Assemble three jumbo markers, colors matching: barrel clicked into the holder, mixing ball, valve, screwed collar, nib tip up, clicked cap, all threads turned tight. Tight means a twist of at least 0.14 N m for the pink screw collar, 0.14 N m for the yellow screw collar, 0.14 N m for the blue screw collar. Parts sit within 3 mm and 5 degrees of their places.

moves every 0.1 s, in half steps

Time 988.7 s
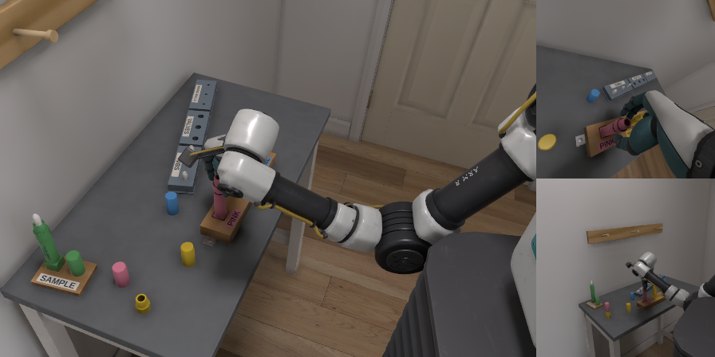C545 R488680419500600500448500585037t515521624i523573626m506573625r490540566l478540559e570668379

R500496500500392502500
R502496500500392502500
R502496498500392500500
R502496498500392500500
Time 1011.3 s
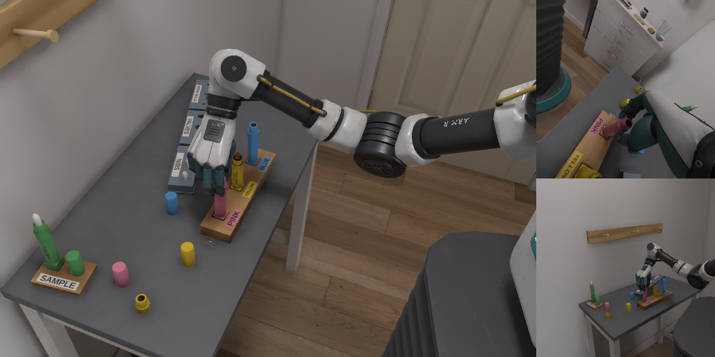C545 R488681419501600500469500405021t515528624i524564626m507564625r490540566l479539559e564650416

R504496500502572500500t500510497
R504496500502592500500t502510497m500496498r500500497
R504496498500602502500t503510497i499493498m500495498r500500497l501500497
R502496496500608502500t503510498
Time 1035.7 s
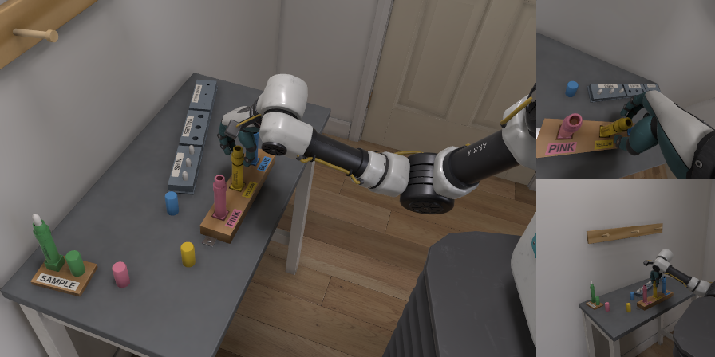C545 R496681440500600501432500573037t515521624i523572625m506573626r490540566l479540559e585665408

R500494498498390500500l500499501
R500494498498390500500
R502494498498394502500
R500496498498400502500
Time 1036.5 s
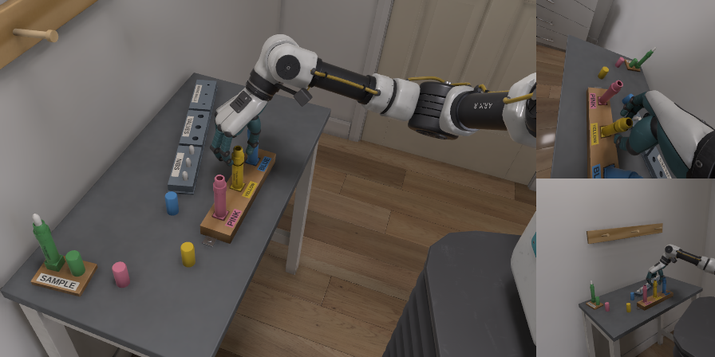C545 R496680440500600500422501437037t515521624i523572625m506573626r490540566l479539560e591644436

R498496498498398500500
R500494496498408500500
R499494494500422500500
R502494496500452500500
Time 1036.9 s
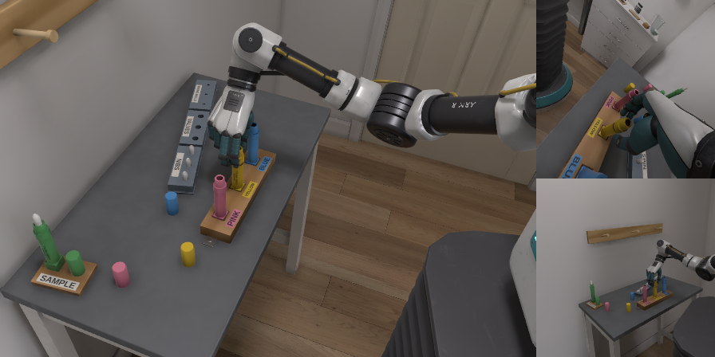C545 R495680440500600499471500404037t515521624i523572625m506573626r490540566l479539560e571642429

R502496498500478500500
R504496500
hold
hold
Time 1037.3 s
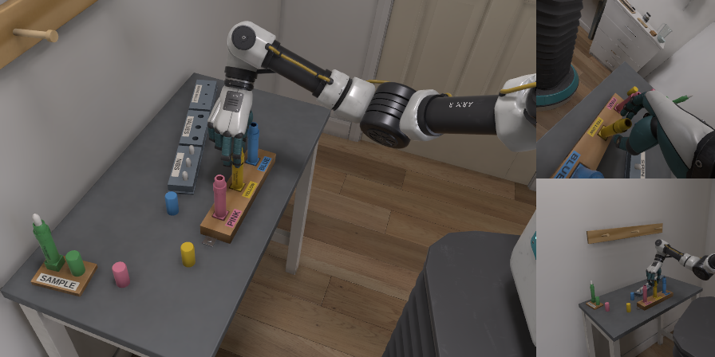C545 R496680440500600499476499403037t515521624i523572625m506573626r490540566l479539560e567641427

Rt500505500i500496500m501494500
hold
Rt500505500i500496500m500494500
Rt500504500i500496500m500494500
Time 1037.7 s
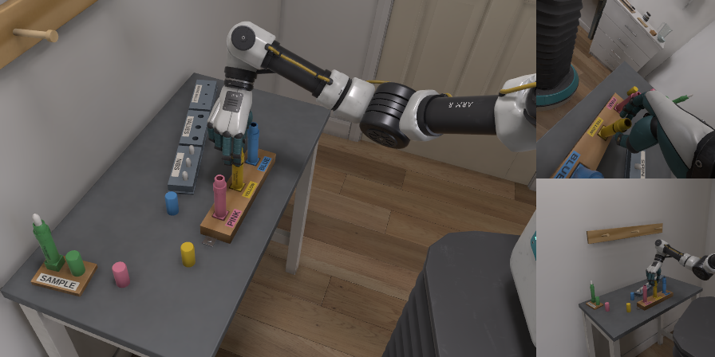C545 R496680440500600499475499403026t515526624i523568625m506566626r490540566l479539560e567641427

Rt500504500i500496500m500494500
Rt500504500i500496500m500494500
Rt500499500i500495500m500499499
Ri500498500
Rt500506498m500496498r500500499l500500499
Rt501511498i500498499m500494499r500500497l501500498
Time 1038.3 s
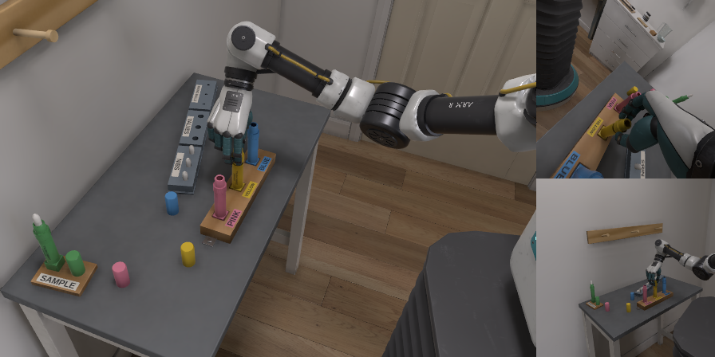C545 R496680440500600499475499403022t515526624i524564626m506562625r490540566l479539560e567641427

R502498500502510500500t500509499l501500497
R504498500502538500500t500508498i499496498m499495498r500500497
R504498500502566500500t500508498i499496499m499494498r500500497l501500497
R506498499500588500500t501510497i499496499m499494497r500500497
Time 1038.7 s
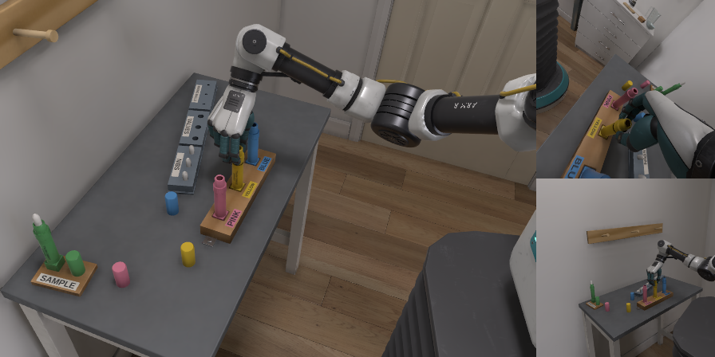C545 R496680440501600501454501411020t514528624i524564625m506562626r490540562l479539556e575643431

R504496500500600502500t502511497m500493497r500500497l501501498
R504496498500600502500i499495499r500500497l500500498
R504498496500598502500l500500498
R504498496500596502500r500501497l500500498
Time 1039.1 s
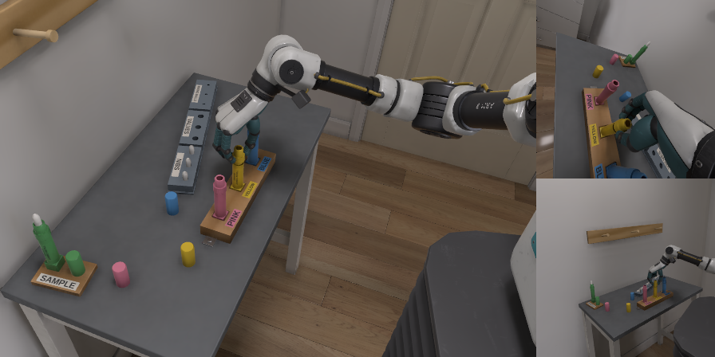C545 R496680441501600500409501459019t515529624i523564625m506562625r491540559l479539554e594644436

R504498496500594502500
R502498496500598500500
R502498496500604500500r499501499l500501499
R502498496500606500500
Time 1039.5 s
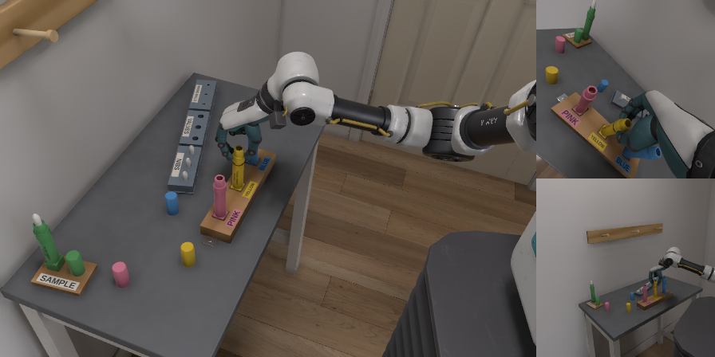C545 R496680440500600500403500525019t515528624i523564625m506562625r490541557l479540552e597654427

R502498496500608500500
R502498496502610498500r500501499l500501499
R501498494502610498500
R501498494502610498500
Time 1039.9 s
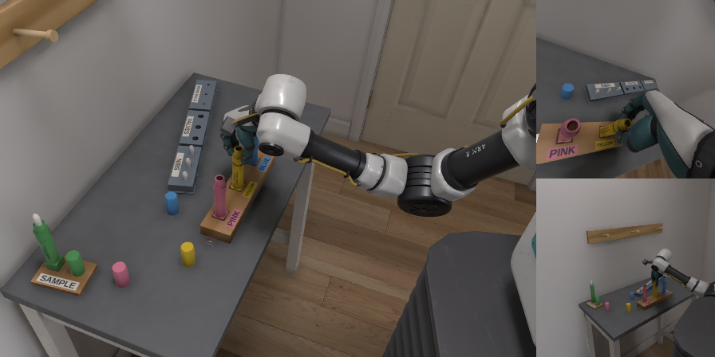C545 R496680440500600499446500584019t515528624i523564625m506562625r490542556l478541551e582666404

R501498494500608498500
R500496496500598498500
R500496496502580498500
R502496496502550498500
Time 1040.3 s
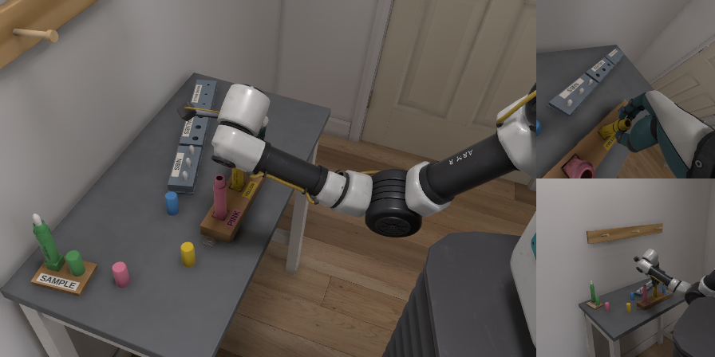C545 R496680440500600499509501600019t515528624i523564625m506561625r490542556l478541551e565663393

R502496496502524500500t501510498i500496499r500501500l500501500
R502496496500506500500t501508499i500497499m500494498
hold
hold
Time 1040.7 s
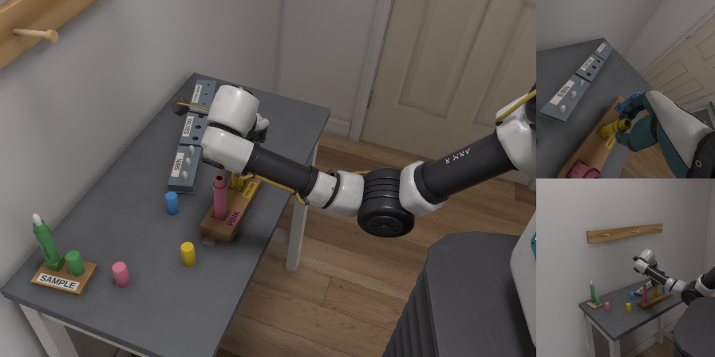C545 R496680440500600500519500598020t515528625i524564625m507562626r490543556l478542551e563662392

hold
Rt500504499i500498500m500497499
Rt500501500i500499500m500499500
Rt500498500i500502500m500502500
Rt500496500i500504500m500504500
Rt500492500i500509500m500511500r500499502l500499501
Rt500494500m500511499r500497503l501498503
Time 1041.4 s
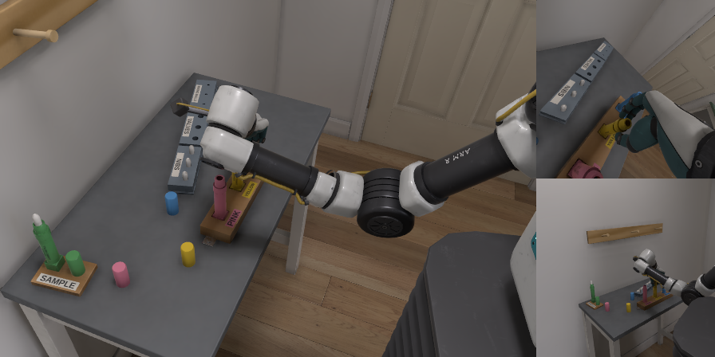C545 R496680440500600500519500598029t515524625i524569626m507567626r490543556l478542551e563662392

Ri500504500m500506500r500498506l501498506
Rm500501500r500500504l500499504
Rt500500499r500500503
Rt500501500r500500502l500500502
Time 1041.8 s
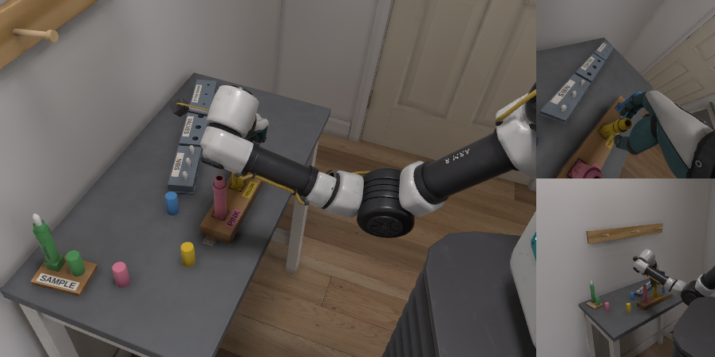C545 R496680440500600500519500598037t515520625i524573626m507573626r490541562l478540556e563662392

R502496500500488500500
R502496500500460500500r500500502
R504498500500430500500r500500502l500500502
R504498500500408500500r500500502
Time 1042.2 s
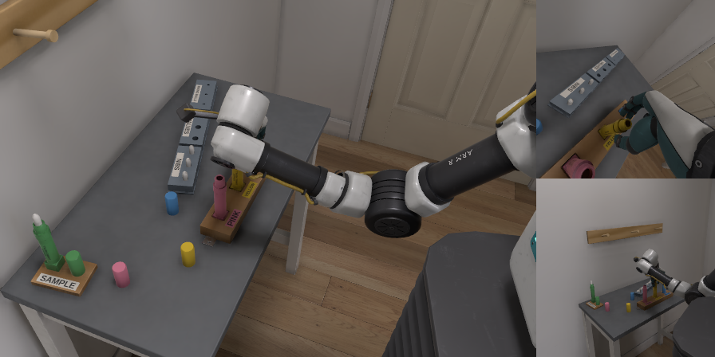C545 R496681440500600500494500600036t515521625i524573626m507573626r490541564l478540558e569664394

R504496500500398502500
R502494500500394502500r500499501l501499501
R500496498500392502500
R500496498500394500500
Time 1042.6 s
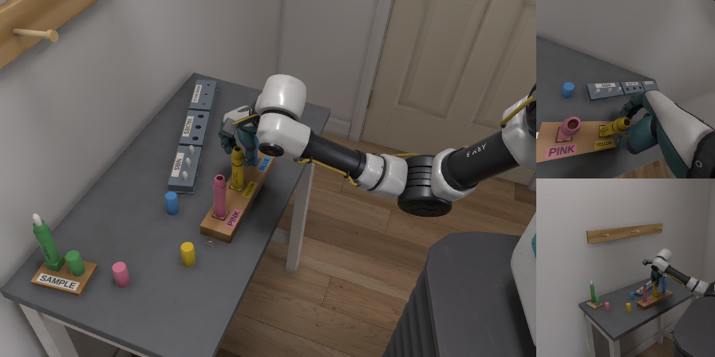C545 R496680440500600500430500571036t515521625i524573626m507573626r490540566l479539560e586665409

R502496498498392500500
R502496498498392500500
R500496498498396502500
R498496498498402502500
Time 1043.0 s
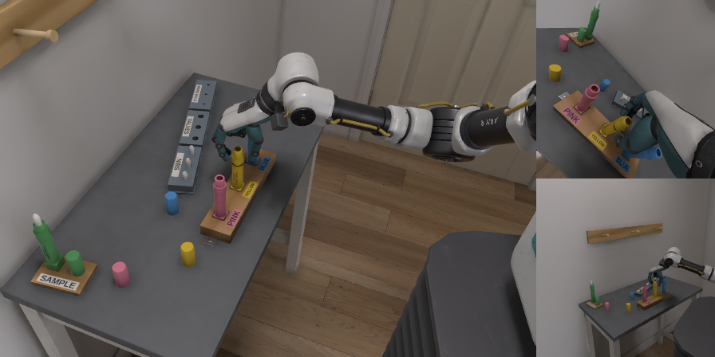C545 R497681440501600501400501505036t515521625i524573626m507573626r490540566l479539560e598651431

R498494500498406500500
R498494500498408500500
R498494500498408500500
R500496500498402500500
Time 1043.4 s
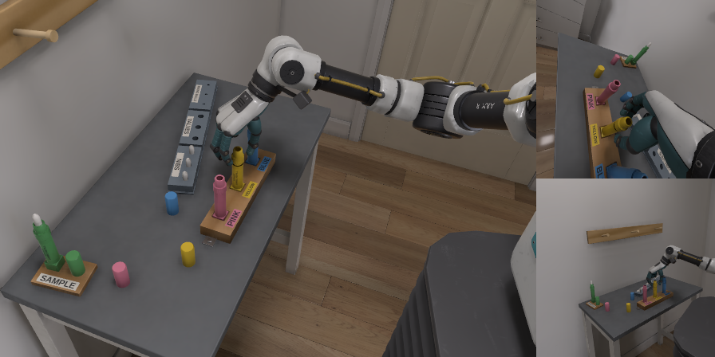C545 R496680440501600501417501444036t515521625i524573626m507573626r490540566l479539560e591644436

R500496498498398500500
R500496496498406500500
R499496494500422500500
R502496496500452500500
